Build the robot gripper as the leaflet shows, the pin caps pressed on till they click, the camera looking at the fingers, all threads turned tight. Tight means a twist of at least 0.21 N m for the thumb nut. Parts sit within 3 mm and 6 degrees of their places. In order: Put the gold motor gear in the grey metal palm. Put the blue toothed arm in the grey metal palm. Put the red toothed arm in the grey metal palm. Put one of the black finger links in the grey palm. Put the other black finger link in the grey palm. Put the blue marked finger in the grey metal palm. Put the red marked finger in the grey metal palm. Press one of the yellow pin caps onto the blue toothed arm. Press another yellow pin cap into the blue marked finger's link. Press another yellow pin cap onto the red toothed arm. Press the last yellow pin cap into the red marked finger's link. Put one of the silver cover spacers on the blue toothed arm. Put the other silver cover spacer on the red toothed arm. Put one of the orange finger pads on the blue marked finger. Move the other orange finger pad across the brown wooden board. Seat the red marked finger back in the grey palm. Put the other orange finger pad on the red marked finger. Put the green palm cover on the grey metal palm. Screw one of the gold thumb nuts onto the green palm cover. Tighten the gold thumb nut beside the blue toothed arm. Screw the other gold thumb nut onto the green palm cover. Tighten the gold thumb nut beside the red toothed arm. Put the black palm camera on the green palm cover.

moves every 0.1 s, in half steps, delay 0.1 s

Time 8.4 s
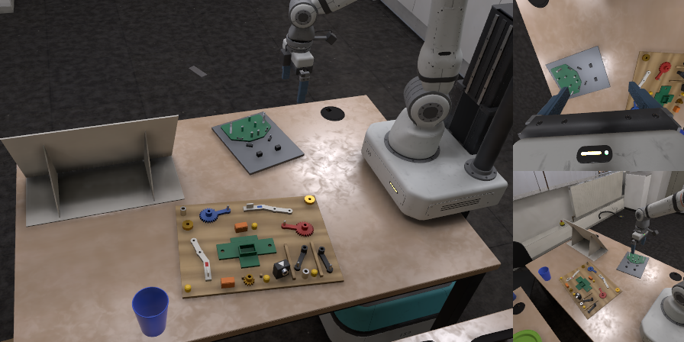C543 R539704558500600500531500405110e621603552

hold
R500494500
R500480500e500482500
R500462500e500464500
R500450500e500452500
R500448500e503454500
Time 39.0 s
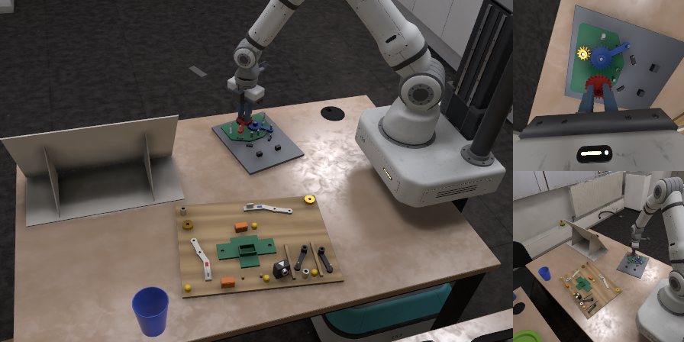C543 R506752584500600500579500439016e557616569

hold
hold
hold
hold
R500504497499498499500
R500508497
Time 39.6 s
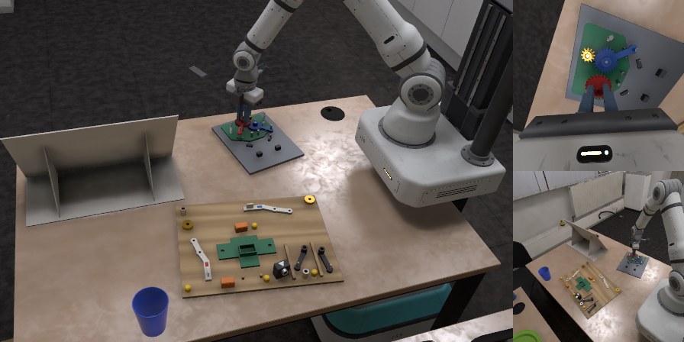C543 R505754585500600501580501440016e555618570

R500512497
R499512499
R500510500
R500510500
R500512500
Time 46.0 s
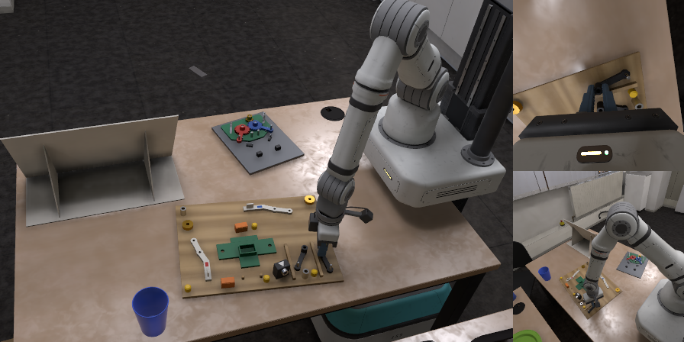C543 R559763463501600500493500400014e579619491

R493442519499496501500
R486438542500492500500
R475452574500486500500
R466474600500480500500
R460492620500474500500
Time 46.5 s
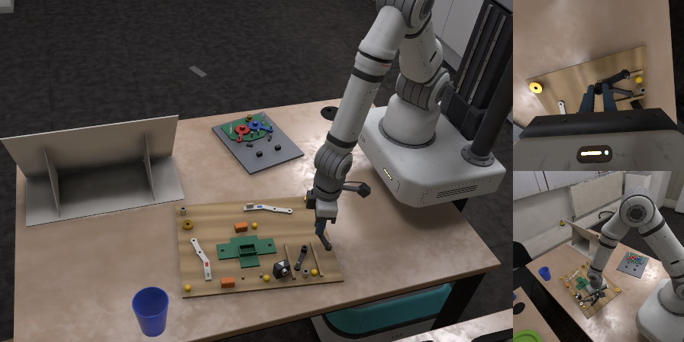C543 R555751474500600499501499400014e582609501

R457496622501472501500
R458500624503472500500
R458500624501472501500
R458500627501472501500
R457500625501470501500
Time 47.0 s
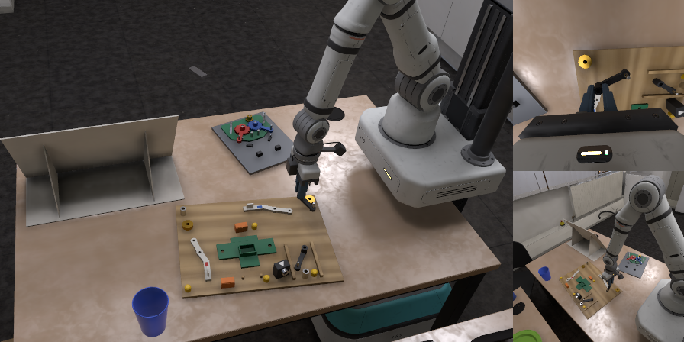C543 R545750504500600499524499403014e574605519

R457500625503470500500
R457500625503470500500
R457500625501472501500
R457500625501472501500
R457502625501472501500
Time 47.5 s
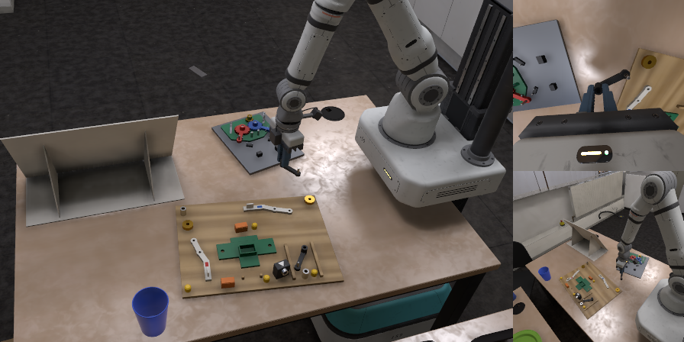C543 R534750536500600499548499412014e567605539

R457502625503470500500
R455500627503470500500
R455500624503472500500
R460504617501476501500
R462508604501478501500
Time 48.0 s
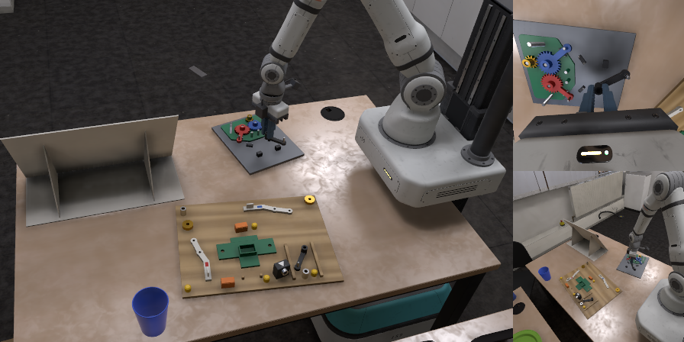C543 R523750567500600500568500427014e563608558

R472514576501484501500
R482518549501490499500
R492514521
hold
hold
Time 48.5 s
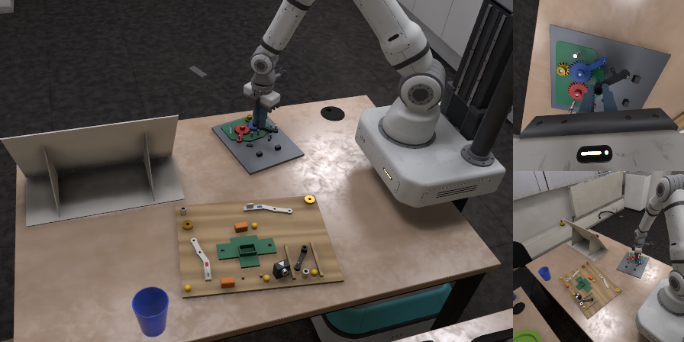C543 R518754581500600500575500434014e560613569

hold
hold
R500504500
R499508501500502503500
R499510501
R500510500
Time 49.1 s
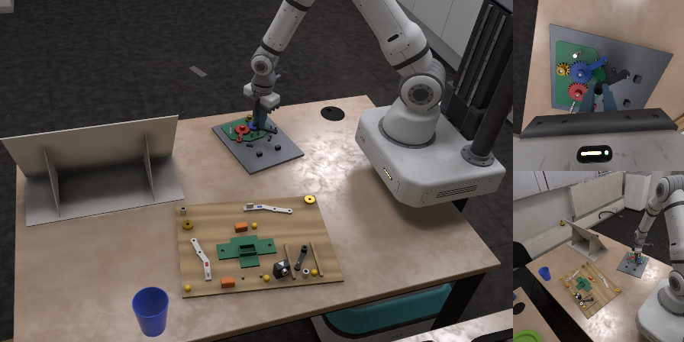C543 R518755581499600500574501433014e559613569

R501510499
R500510500
R500512500
R500516500
R500518500
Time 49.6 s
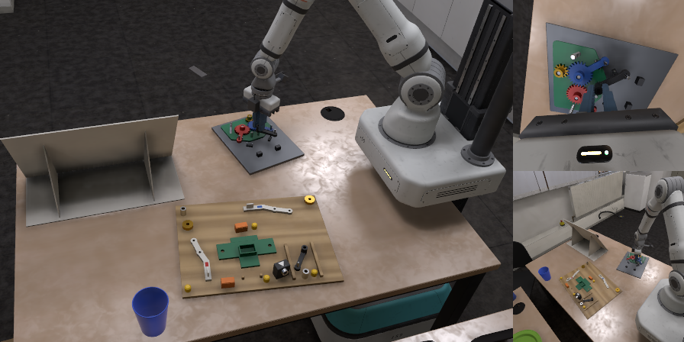C543 R518757581499600500574501433014e557615569

R500518500
R500514500
R500508500
R500504500
hold
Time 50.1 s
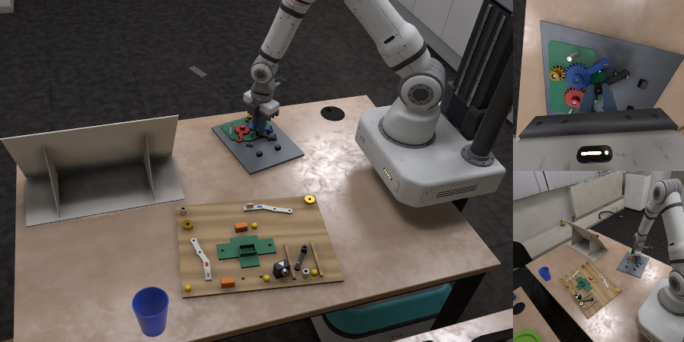C543 R518761581499600500574501433014e555618570

hold
R500502500500500500510
R500502500500500500509
hold
hold
R501488499500500500507
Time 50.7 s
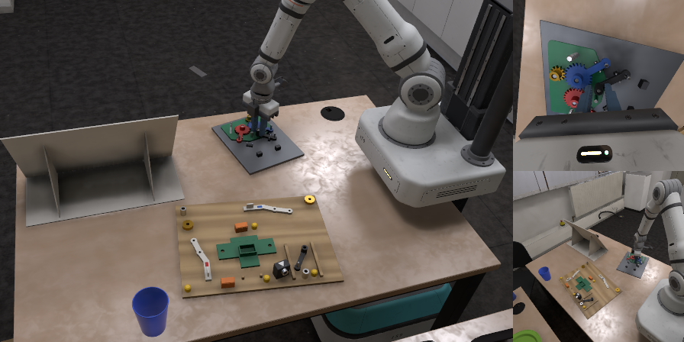C543 R518761581499600500574501433023e555618570

R503472497
R507462478500502500500
R514466447500506500500
R522478411500512500500
R527490387500518500500
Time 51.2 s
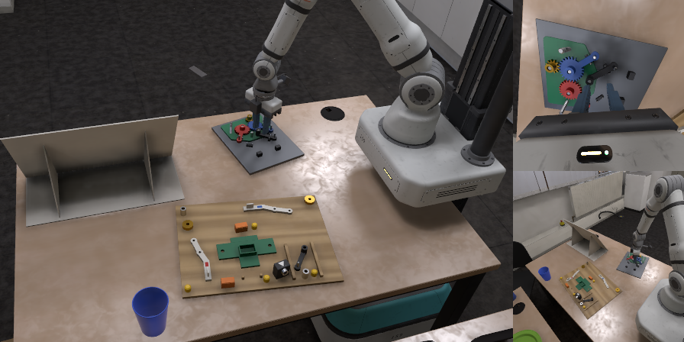C543 R520755574499600500573501431030e559613566

R531496373500524500500
R534500367499526499500
R534500367499528499500
R534500367497528500500
R534500367499528501500
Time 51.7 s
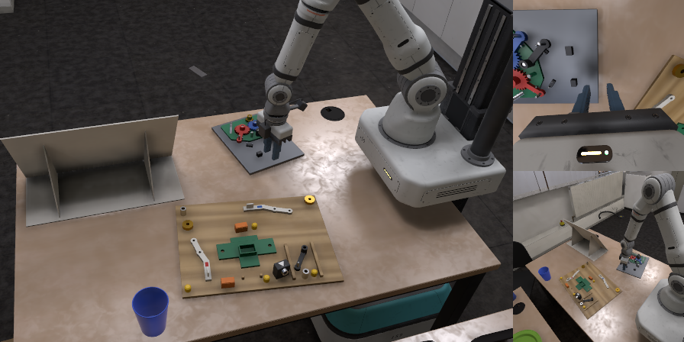C543 R528754542500600501556501417030e561609547

R533500366500528500500
R533500366499528499500
R533500366497528500500
R534500367497528500500
R533500366499528499500
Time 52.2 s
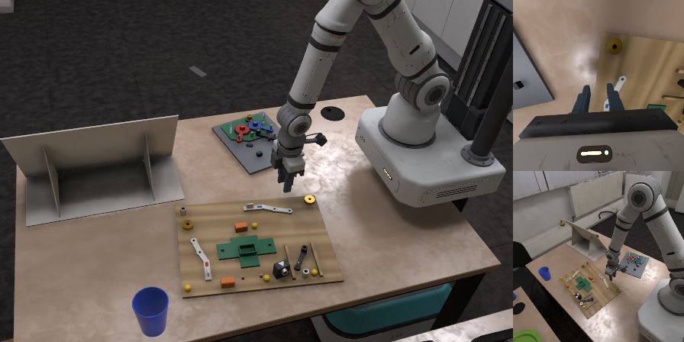C543 R537754509499600501535501406030e566609525

R533500366499528499500
R533500366497528500500
R531502370497528500500
R529506380499524499500
R522512402499518499500
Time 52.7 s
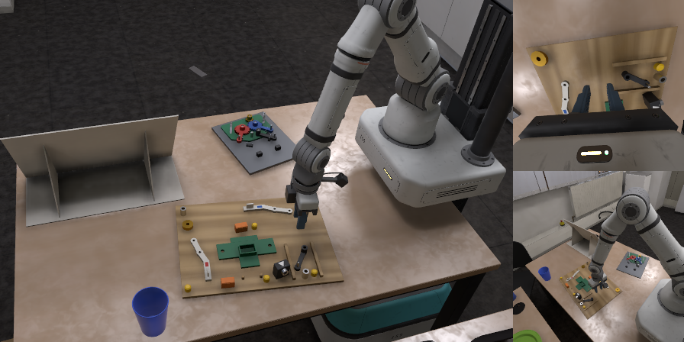C543 R545754476499600501511501401030e574612505

R515520433497512500500
R509520465497508500500
hold
R500502497
R500498500500500500500
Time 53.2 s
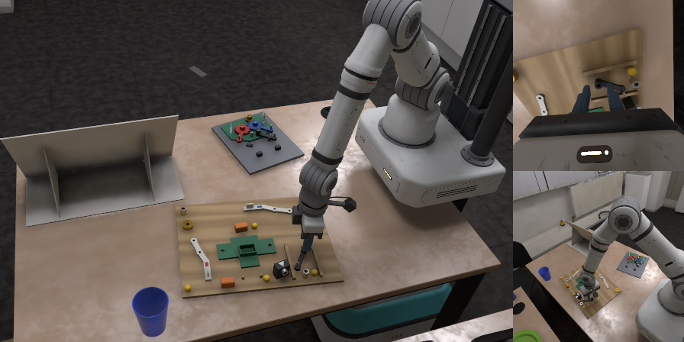C543 R548758464500600500503500400030e576617496

hold
hold
R500512500
R500522500
R500528500
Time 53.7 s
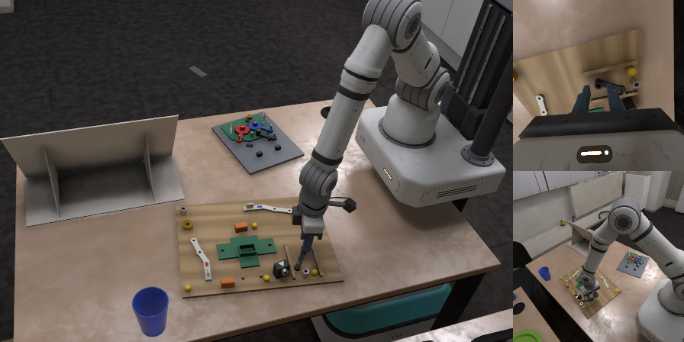C543 R548759464500600500503500400030e576617496

R500524500
R500518500
R500512500
R500506500
hold
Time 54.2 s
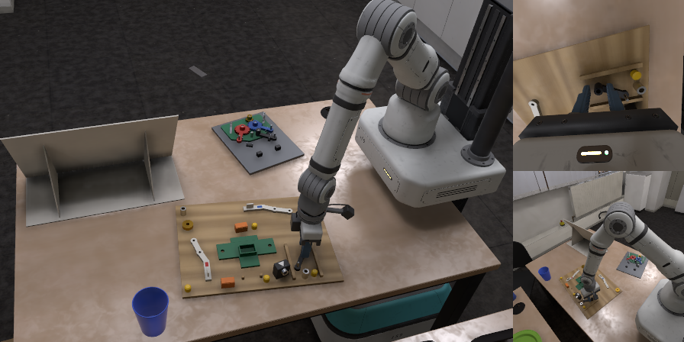C543 R548764464500600500503500400030e573621493

hold
R500500500500500500470
hold
hold
hold
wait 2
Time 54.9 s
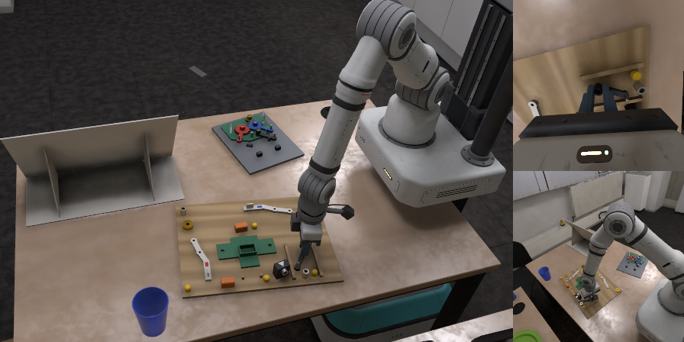C543 R548764464500600500503500400014e573621493

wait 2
R500480500
R498458504
R493440522500498500500
R486438550
R474456585500496500500
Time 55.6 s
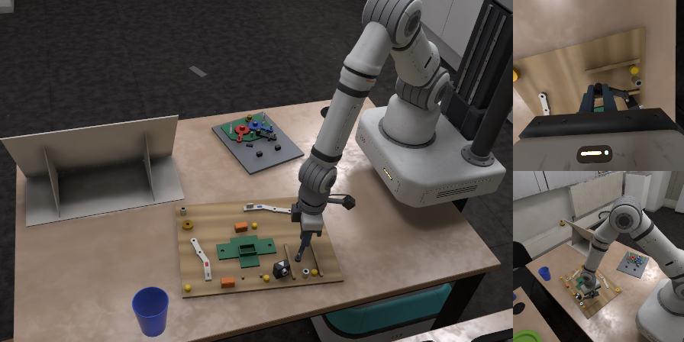C543 R547756467500600500504500400014e576616497

R466476614500494500500
R461494630500494500500
R460498632503494500500
R462500634503492500500
R460500632501492501500
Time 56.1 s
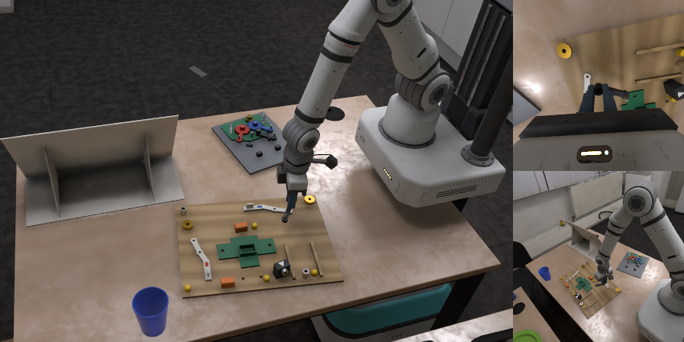C543 R538751496500600500509500400014e572608515

R459500634501492501500
R460500635501494501500
R459500634503494500500
R459502634503492500500
R459502634503492500500
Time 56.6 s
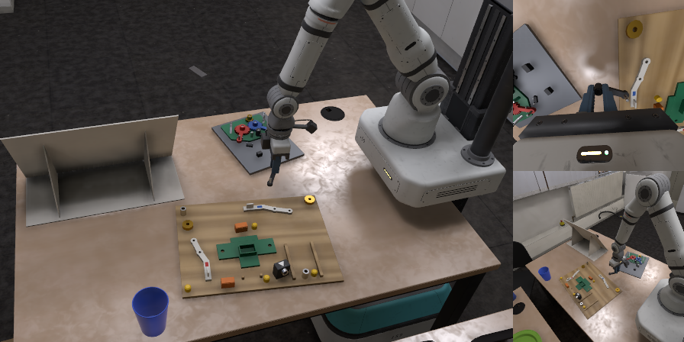C543 R528751529500600500515500401014e565607535

R459500634500492500500
R460500635500494500500
R459500634501494501500
R461504627503494500500
R463508614503494500500
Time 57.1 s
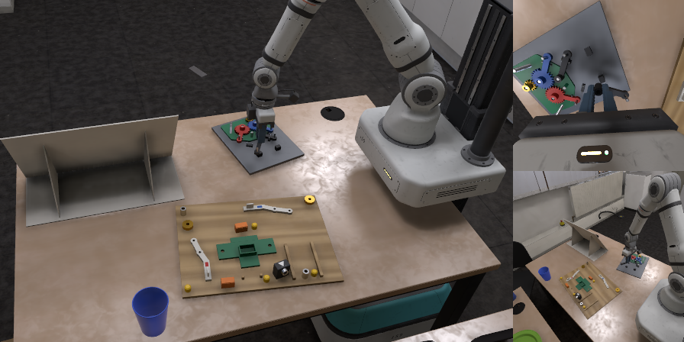C543 R518751562500600499521499402014e561610556

R474514585
R483518553
R492514524501498501500
hold
hold
